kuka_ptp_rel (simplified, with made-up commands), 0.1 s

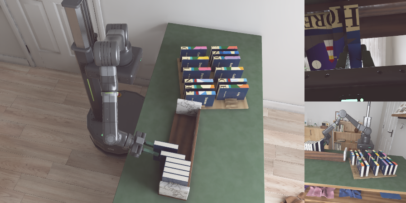R joints 76 67 62 86 69 -127, 414 -565 112, 96 1 -28, -1 100 1, 24. Torso joints 504. Base. Camera 531 -1148 1281, -14 59 -80, 97 23 0

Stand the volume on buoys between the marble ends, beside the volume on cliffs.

PTP_REL {A1 -0.08, A2 0.44, A3 -0.50, A4 0.33, A5 -0.21, A6 -0.13}
GRIP(0.0)
